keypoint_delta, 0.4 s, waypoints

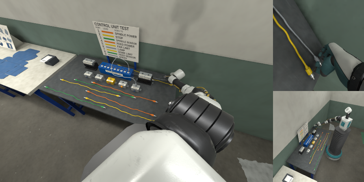R 368 719 626, 21 98 -1, 3 0 100, 10, tips 17 29 106, 18 65 108, 6 43 74, -10 40 66, -22 39 60. Base. Head -40 55. Camera 730, 0 82 57, 100 0 0

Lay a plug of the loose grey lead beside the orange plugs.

R500513499499500496500500505t500500500i500500500m499500500r500501500l501500500 B500500500 E501500
